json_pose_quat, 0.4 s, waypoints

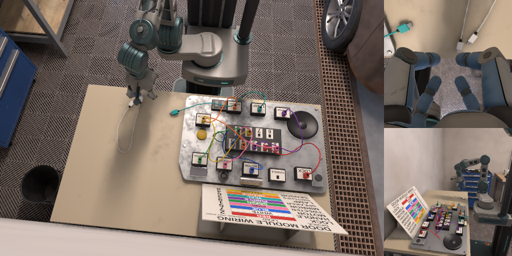R 316 -228 167, -18 -6 -98, -65 -74 16, 42, tips 0 -30 158, 30 0 158, 0 31 158, -30 0 158. Base. Camera 830 6 1074, -38 -3 -93, -11 99 1
{"arm": {"position": [0.316, -0.228, 0.167], "rotation": [0.060, 0.930, -0.355, -0.074], "gripper": 0.042, "thumb": [0.000, -0.030, 0.158], "index": [0.030, 0.000, 0.158], "middle": [0.000, 0.031, 0.158], "ring": [-0.030, 0.000, 0.158]}, "base": [0.000, 0.000, 0.000]}

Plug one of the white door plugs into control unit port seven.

{"arm": {"position": [0.320, -0.302, 0.114], "rotation": [0.081, 0.837, -0.484, -0.243], "thumb": [0.000, -0.031, 0.157], "index": [0.031, 0.000, 0.157], "ring": [-0.029, 0.000, 0.158]}}
